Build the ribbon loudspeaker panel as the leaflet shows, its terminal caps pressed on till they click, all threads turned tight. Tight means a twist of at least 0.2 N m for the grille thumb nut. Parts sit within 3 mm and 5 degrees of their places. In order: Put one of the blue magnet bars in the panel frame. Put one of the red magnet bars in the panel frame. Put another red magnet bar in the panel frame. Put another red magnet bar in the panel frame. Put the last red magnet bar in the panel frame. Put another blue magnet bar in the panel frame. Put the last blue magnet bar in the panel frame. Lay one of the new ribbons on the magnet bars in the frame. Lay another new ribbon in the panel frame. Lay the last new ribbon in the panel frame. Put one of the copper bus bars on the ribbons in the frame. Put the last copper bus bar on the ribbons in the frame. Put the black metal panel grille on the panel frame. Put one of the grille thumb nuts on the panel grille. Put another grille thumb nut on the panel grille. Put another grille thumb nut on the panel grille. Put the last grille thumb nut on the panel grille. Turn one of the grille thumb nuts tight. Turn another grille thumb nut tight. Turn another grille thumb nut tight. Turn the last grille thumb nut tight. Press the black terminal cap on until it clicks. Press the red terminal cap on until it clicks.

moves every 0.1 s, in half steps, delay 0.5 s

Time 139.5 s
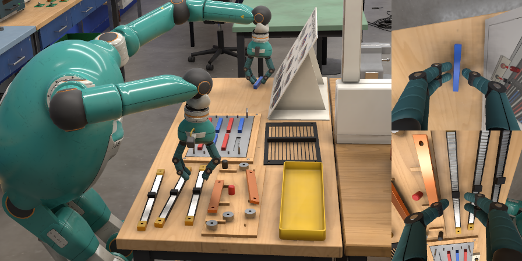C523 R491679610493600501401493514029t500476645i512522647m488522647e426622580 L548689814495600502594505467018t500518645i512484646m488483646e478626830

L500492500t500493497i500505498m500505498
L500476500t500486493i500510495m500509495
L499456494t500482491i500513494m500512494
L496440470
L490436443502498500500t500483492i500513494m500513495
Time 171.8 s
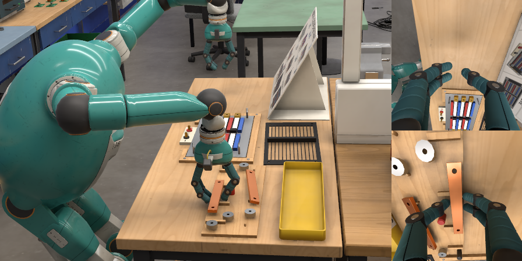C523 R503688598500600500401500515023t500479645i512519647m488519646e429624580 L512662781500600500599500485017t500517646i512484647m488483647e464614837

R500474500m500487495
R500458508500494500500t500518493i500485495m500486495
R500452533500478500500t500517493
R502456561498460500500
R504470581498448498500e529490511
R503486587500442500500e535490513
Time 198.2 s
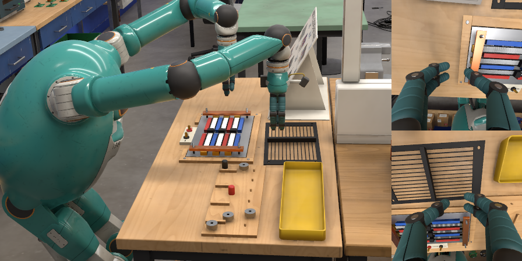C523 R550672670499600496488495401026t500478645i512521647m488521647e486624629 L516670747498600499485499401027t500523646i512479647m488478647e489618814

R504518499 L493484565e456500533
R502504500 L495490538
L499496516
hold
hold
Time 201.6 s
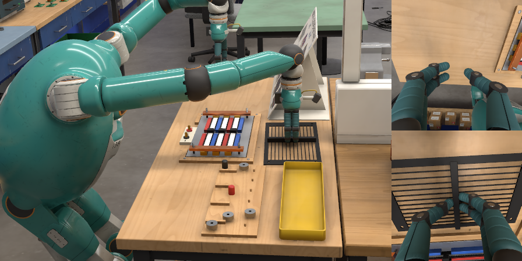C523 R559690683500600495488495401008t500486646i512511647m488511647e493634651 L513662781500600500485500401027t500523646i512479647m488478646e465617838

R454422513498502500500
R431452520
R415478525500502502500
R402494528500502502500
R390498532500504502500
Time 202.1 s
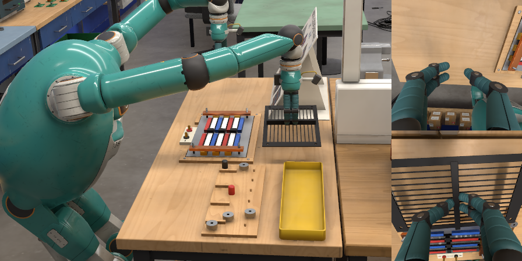C523 R559674683500600495488495401006t500487645i512511646m488511647e492627654 L513662781500600500485500401027t500523646i512479647m488478646e465617838

R383502536
R381502536500502502500
R396518531500502502500e492494479
R423544524e497506486
R458556513501502504500
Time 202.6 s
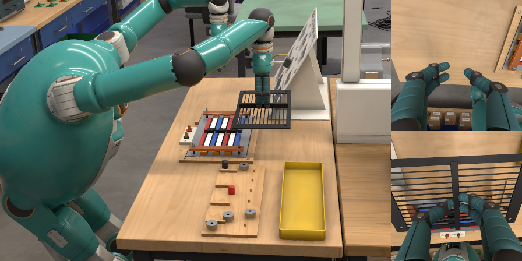C523 R537665690500600494486494401006t500487645i512511646m488511647e489620640 L513662781500600500485500401027t500523646i512479647m488478646e465617838

R483550506
R496530503
R500514502500500500500
hold
hold
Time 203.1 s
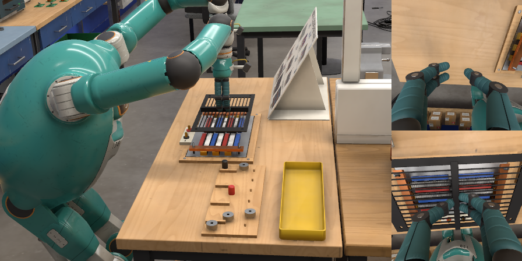C523 R512671698500600494485494401006t500488645i512511646m488511647e486619632 L513662781500600500485500401027t500523646i512479647m488478646e465617838

hold
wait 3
R496504503
R495508503500498500500
R496508501
R498506500
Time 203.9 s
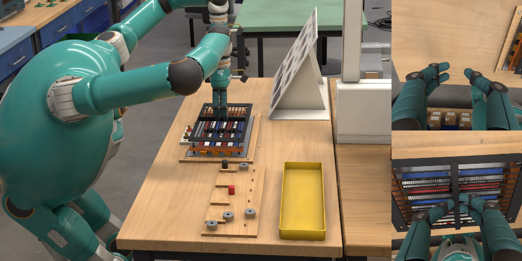C523 R511677699499600494484494401006t500488645i512511646m488511647e487623631 L513662781500600500485500401027t500523646i512479647m488478646e465618838

R500508500
R500508500
R500510500
R500510500
R500510500
R500510500
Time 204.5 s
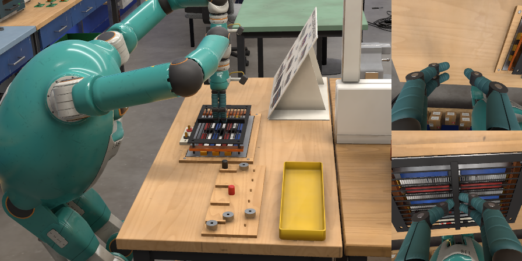C523 R510678699499600494485494401006t500488645i512511646m488511647e487623631 L513662781500600500485500401027t500523646i512479647m488478646e465618838

hold
hold
hold
R500502500t500511496i500491497m500491497
Rt500499500i500499500m500499500
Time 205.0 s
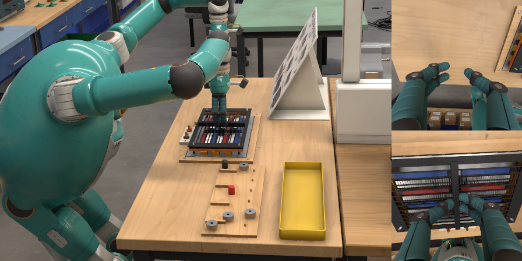C523 R510681699499600494485494401006t500487645i512511646m488511647e487625631 L513662781500600500485500401027t500523646i512479647m488478646e465618838

Rt500498500i500501500m500501500
R500498500t500497500i500503500m500503500
R501480496t500497499i500504499m500504499
R501462484t500496500i500505500m500506500
R505464444500504500500t500496500m500505500
R511478404500506500500t500498500i500503500m500503500
R513492381502508500500
R514496377502508500500e443496408
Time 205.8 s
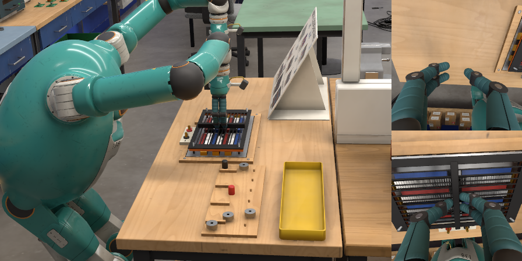C523 R510682699499600494485494401012t500484646i512513647m488513647e487625631 L513662781500600500485500401027t500523646i512479647m488478646e465618838

R514498377500508500500
R514498379500508500500
R514500379500508500500
R514498377502508500500
R514498377502508500500
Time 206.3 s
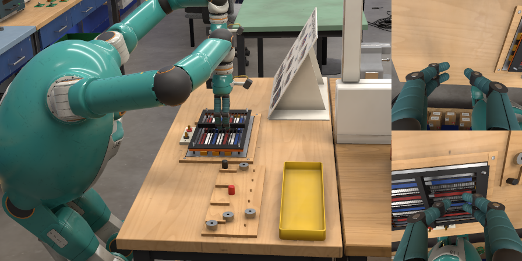C523 R512675677500600495480495402020t500481645i512518647m488518647e480623616 L513662781500600500485500401027t500523646i512479647m488478646e465618838

R516498376500508500500
R516498378500508500500
R514498377500508498500e454496473
R514498377500508498500e463498479
R514496379500508500500e473500485
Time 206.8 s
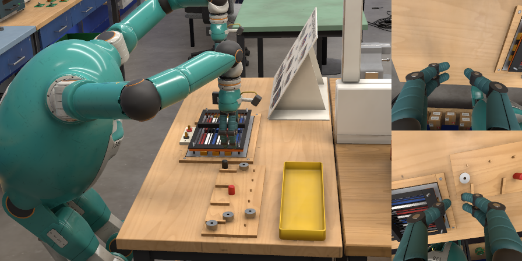C523 R516675644499600497473497404020t500481645i512518647m488518647e463624596 L513662781500600500485500401027t500523646i512479647m488478646e465617838

R516496376500508500500
R516498378500508500500
R515502385500508498500
R512508398500506498500
R507520435500504498500
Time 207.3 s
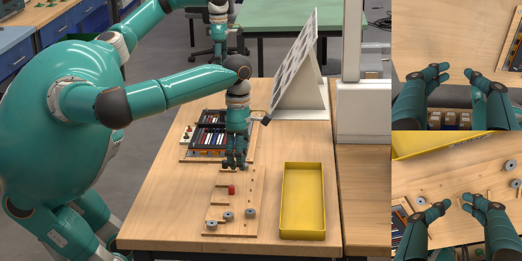C523 R519674610499600498466498406020t500481645i512518647m488518647e450625588 L513662781500600500485500401027t500523646i512479647m488478646e465618838

R505528474
R503520495
hold
hold
hold
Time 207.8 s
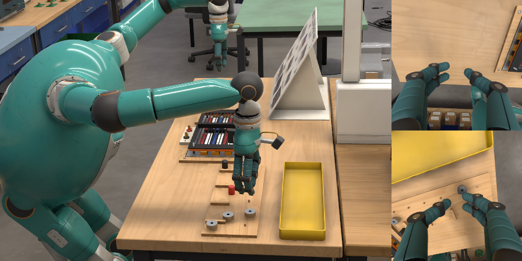C523 R522675580499600499460499409020t500481645i512518647m488518647e448626586 L513662781500600500485500401027t500523646i512479647m488478646e465618838

hold
R498516500t500494500i500506500m500506500
R496530499
R496538499
R498538498
R500532500
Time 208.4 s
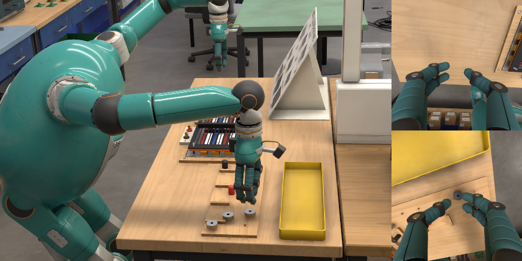C523 R522678578500600499459499409020t500481645i512518647m488518647e448628586 L513662781500600500485500401027t500523646i512479647m488478646e465618838

R500524500
R500514500
hold
hold
Rt500504500i500495500m500495500
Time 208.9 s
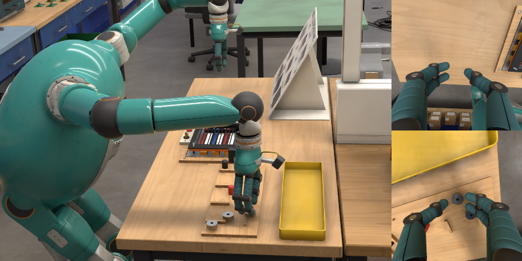C523 R522686578500600498459498409032t500475645i512524647m488524647e447630585 L513662781500600500485500401027t500523646i512479647m488478646e465618838

hold
Rt500504500i500495500
Rt500504500i500495500m500495500
Rt500504500i500495500m500494500 L500500500
R500502502t500504500i500495500
R500500502t500499500i500499500m500493499
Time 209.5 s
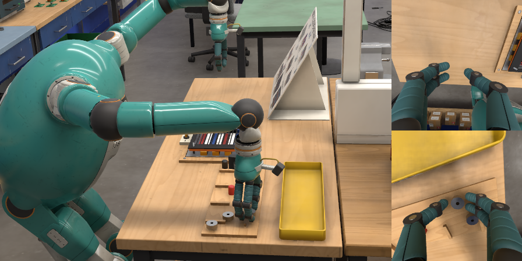C523 R522689578500600498459498409031t500475645i512523647m488524647e447630585 L513662781500600500485500401027t500523646i512479647m488478646e465617838

R500494502m500493499
R500476502m500494499
R499456506t500501500i500498500m500499500
R502442530t500508498i500493498m500496498
R504440558t500515495i500488496m500491497e508476509
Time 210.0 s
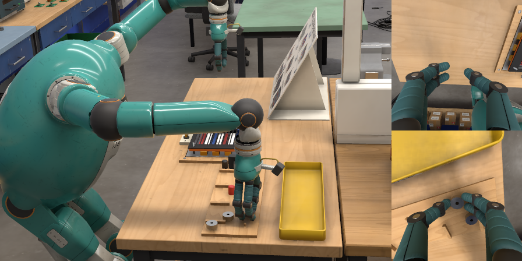C523 R522689578500600498459498409021t500481645i512517647m488521647e447630585 L513662781500600500485500401027t500523646i512479647m488478646e465618838

R504458591t500502500i500497500m500497500e512480510
R504480611500500502500t500501502i500498501m500498501e519488513
R506494619t500499503i500499502m500499502
R506494621t500502501i500497501m500497501
R506492621t500504500i500495500m500496500
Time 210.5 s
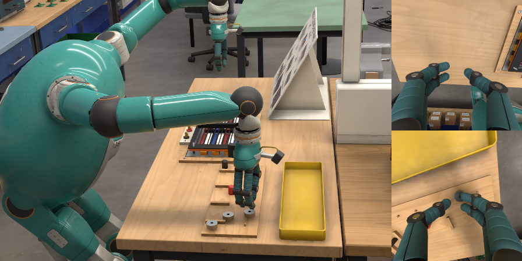C523 R522681581500600499459499409016t500482645i512515647m488514646e447628585 L513662781500600500485500401027t500523646i512479647m488478646e465617838

R506492619t500505500m500495500
R506494619t500505500
R506492621t500501500m500499500e554492544
R506492621t500507496i500493497m500494497e555486552
R506492621500500500500t500514493i500488495m500489495
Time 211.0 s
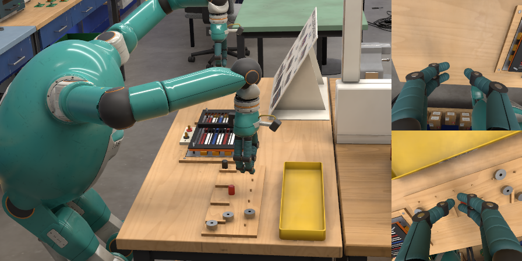C523 R524674610500600498459498409003t500488645i512508647m488509647e453625589 L513662781500600500485500401027t500523646i512479647m488478646e465618838

R506494619t500517491i500486493m500487493
R506492621t500509496i500492497m500493497
R506492621t500502499i500498499m500498499
R506492621t500499500i500500501m500500501
R508494619i500500499m500501500
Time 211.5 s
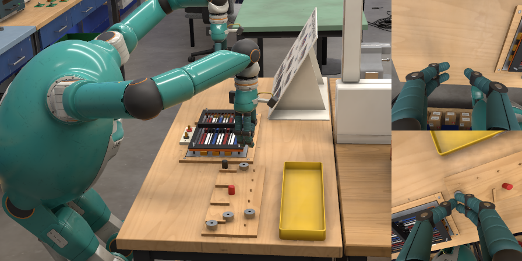C523 R526672643500600498459498409000t500493645i512504646m488504646e466624599 L513662781500600500485500401027t500523646i512479647m488478646e465618838

R508494619500500500500i500500499
R506492619m500499500e532488600
R506492621i500499500m500499500e526486607
R506492621t500501500
R506494619
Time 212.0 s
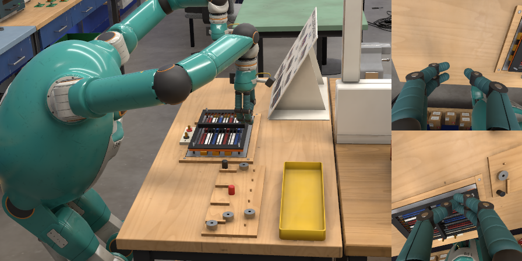C523 R528670676499600498459498409000t500495644i512502646m488503646e481623619 L513662781500600500485500401027t500523646i512479647m488478646e465618838

R507494613
R507496603
R504508569
R502522530
R504518507
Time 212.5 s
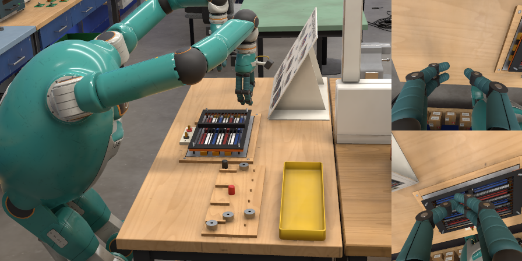C523 R530668709499600498459498409000t500494644i512503646m488503646e490620647 L513662781500600500485500401027t500523646i512479647m488478646e465618838

hold
R500500500
hold
hold
hold
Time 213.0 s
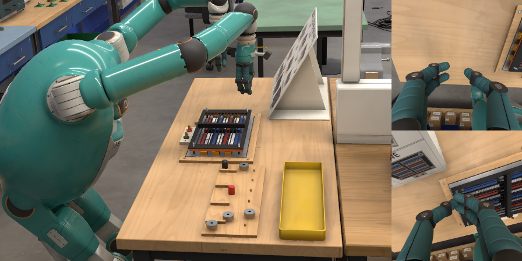C523 R531669730499600498459498409000t500494645i512503646m488503646e490621670 L513662781500600500485500401027t500523646i512479647m488478646e465618838

hold
R497500476500494500500t500499500i500501500m500501500
R496502450500486500500t500492501i500509501m500509501
R495502415500476500500t500484501i500518501m500517501
R494502391500468502500t500483500i500519500m500519500
R494502379500464502500t500488500
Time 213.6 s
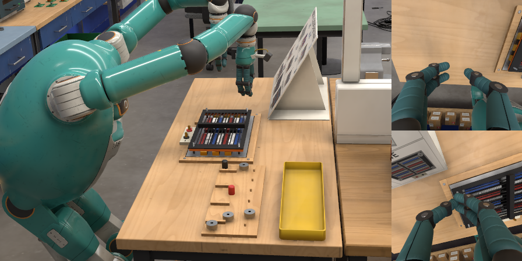C523 R532670731499600498459498409000t500494645i512503646m488503646e490622670 L513662781500600500485500401027t500523646i512479647m488478646e465618838

R491502377500462500500
R491504377500464500500
R493504377500464502500
R493502377500464502500e460502402
R491502377500462500500
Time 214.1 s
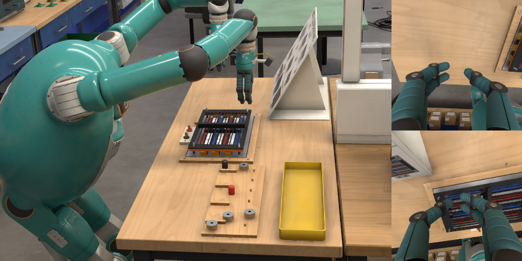C523 R530671714500600498475498403019t500481645i512517647m488517647e491622652 L513662781500600500485500401027t500523646i512479647m488478646e465618838

R491504377498462500500
R494504379498464500500
R493502377500464500500
R493502377500462500500
R493502377500462500500
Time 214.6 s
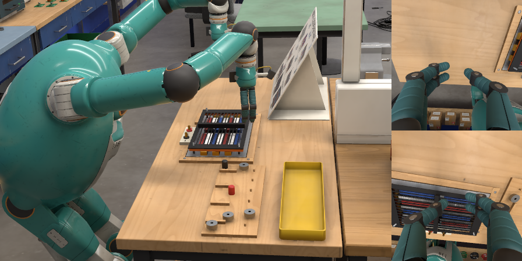C523 R528671680500600499509499400032t500475645i512524646m488524646e483624622 L513662781500600500485500401027t500523646i512479647m488478646e465618838

R494502379498464500500e443500450
R493502377498464500500e442494457
R493504377500462500500
R493504377500462500500
R493502377498462498500
